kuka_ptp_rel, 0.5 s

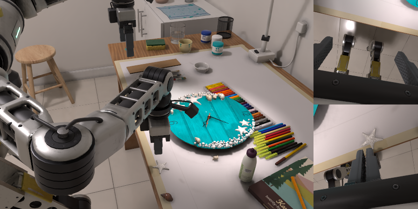R joints 79 57 -86 108 -98 86 -120, 422 -253 60, 0 0 -100, -16 -99 0, 4. L joints 100 21 -79 98 102 -103 79, 402 38 238, 0 0 -100, 0 -100 0, 110. Torso joints 321. Camera 281 -778 589, 21 79 -58, 96 -26 -1

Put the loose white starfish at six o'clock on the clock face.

R: PTP_REL {A1 0.65, A2 2.66, A3 0.55, A4 2.14, A5 0.92, A6 0.88, A7 -1.89}
R: GRIP(68.9)
